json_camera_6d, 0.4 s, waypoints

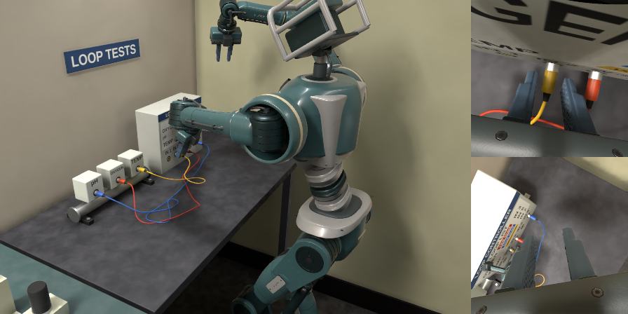R -47 -385 1542, -11 67 74, 97 -7 21, 30. L -220 -16 1615, -37 74 56, 49 -36 79, 28. Base. Camera 1524, 2 -91 -42
{"right": {"position": [-0.047, -0.385, 1.542], "rotation": [-0.193, -0.742, 0.642, 0.975, -0.069, 0.212], "gripper": 0.030}, "left": {"position": [-0.220, -0.016, 1.615], "rotation": [-0.788, -0.570, 0.233, 0.492, -0.357, 0.794], "gripper": 0.028}, "base": [0.000, 0.000, 0.000]}

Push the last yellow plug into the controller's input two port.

{"right": {"position": [-0.047, -0.385, 1.543], "rotation": [-0.193, -0.742, 0.642, 0.975, -0.069, 0.212], "gripper": 0.030}, "left": {"position": [-0.218, -0.020, 1.611], "rotation": [-0.788, -0.570, 0.233, 0.493, -0.355, 0.794], "gripper": 0.030}, "base": [0.000, 0.000, 0.000]}
